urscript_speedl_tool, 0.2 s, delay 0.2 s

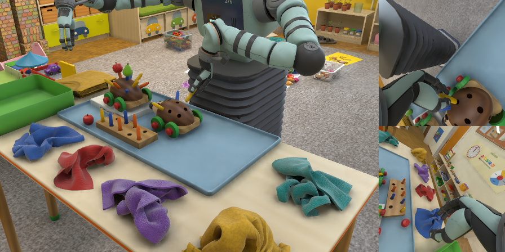R -384 343 1187, 1 100 0, -2 0 -100, 32, tips 13 17 105, 20 61 105, 5 62 106. L 11 492 1156, -60 72 -36, -29 -61 -74, 6, tips 12 -30 104, 20 -47 105, 5 -49 105. Base. Camera 609, 0 47 88, 100 1 0

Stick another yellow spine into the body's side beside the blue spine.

speedl(in_tool([0.000, 0.000, 0.000, 0.00, 0.00, 0.00]), a=5) # right
rq_move(155) # right
set_thumb([0.000, 0.000, 0.000]) # right
set_index([0.000, 0.000, 0.000]) # right
set_middle([0.000, 0.000, 0.000]) # right
speedl(in_tool([-0.002, -0.002, 0.031, 0.00, 0.00, 0.00]), a=5) # left
rq_move(255) # left
set_thumb([0.000, 0.000, 0.000]) # left
set_index([0.000, 0.000, 0.000]) # left
set_middle([0.000, 0.000, 0.000]) # left
set_base([0.000, 0.000, 0.00])
